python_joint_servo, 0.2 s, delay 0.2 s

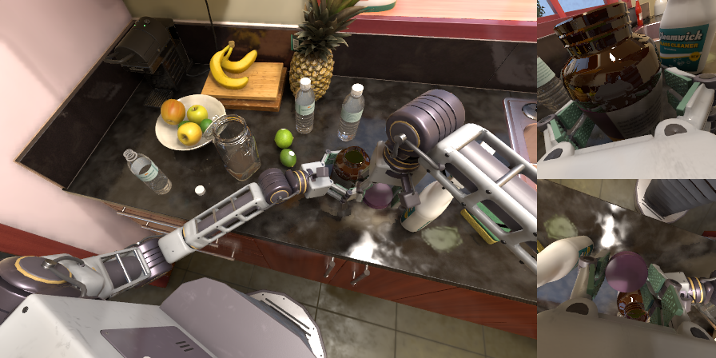R joints 89 37 -84 103 -90 95 -132, 541 -96 192, 0 1 -100, -30 95 1, 62. L joints 10 17 -30 107 -148 34 -12, 628 -13 72, 72 -63 -29, -66 -75 1, 112. Torso joints 504. Camera 234 -68 726, 36 34 -87, 53 -84 -11
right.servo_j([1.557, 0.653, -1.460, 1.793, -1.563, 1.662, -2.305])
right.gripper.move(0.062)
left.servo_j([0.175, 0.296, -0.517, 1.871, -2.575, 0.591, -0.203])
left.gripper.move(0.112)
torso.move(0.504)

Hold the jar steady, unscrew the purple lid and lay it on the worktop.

right.servo_j([1.455, 0.724, -1.557, 1.872, -1.671, 1.536, -2.170])
right.gripper.move(0.052)
left.servo_j([0.036, 0.420, -0.454, 2.048, -2.535, 0.592, -0.190])
